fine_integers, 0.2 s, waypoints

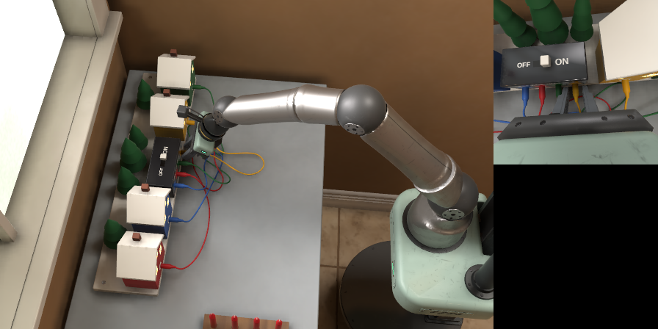R 699 -132 58, 51 0 -86, -1 -100 0, 25. Camera 463 724 1441, 5 -51 -86, -100 -9 0
69875,-13241,5784,30257,-102,8376,2478

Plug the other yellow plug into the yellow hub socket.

68973,-13222,6884,30260,-97,8373,2478
